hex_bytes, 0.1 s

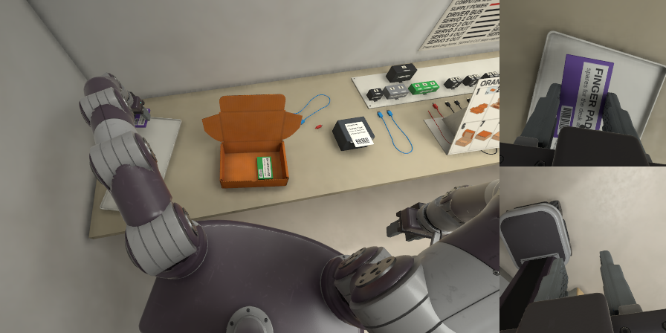R 406 637 144, 1 100 0, 98 -1 -22, 38. L -443 729 632, 1 96 28, 100 -1 0, 48. Base. Camera 827, 0 88 48, 100 0 0

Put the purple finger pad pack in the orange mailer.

8008008008008008009797FF7F7803800800800970800800800
